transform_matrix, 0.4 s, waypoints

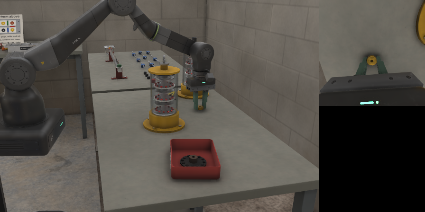R 723 159 18, 0 0 -100, -95 -32 0, 27. Base. Camera 527 -1110 475, 2 94 -34, 100 -2 0
matrix: 0.315 -0.949 -0.001 0.723 -0.949 -0.315 -0.005 0.159 0.005 0.002 -1.000 0.018; gripper: 0.027
base: 0.000 0.000 0.000

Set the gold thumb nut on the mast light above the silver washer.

matrix: 0.315 -0.949 0.001 0.719 -0.949 -0.315 -0.004 0.154 0.005 0.000 -1.000 0.171; gripper: 0.019
